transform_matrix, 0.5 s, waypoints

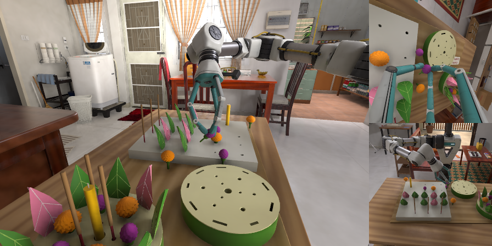R 535 -25 910, -11 58 -81, 34 78 52, 18, tips 0 -27 200, 8 3 199, -8 4 199. Camera 490 442 1105, 22 -91 -35, -97 -23 0
matrix: -0.933 0.342 -0.108 0.535 0.220 0.784 0.581 -0.025 0.284 0.518 -0.807 0.910; gripper: 0.018; thumb: 0.000 -0.027 0.200; index: 0.008 0.003 0.199; middle: -0.008 0.004 0.199

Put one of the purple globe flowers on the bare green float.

matrix: -0.527 0.728 -0.438 0.516 0.223 0.616 0.756 0.141 0.820 0.301 -0.487 0.917; gripper: 0.003; thumb: 0.000 -0.021 0.199; index: 0.008 0.002 0.198; middle: -0.006 -0.001 0.197
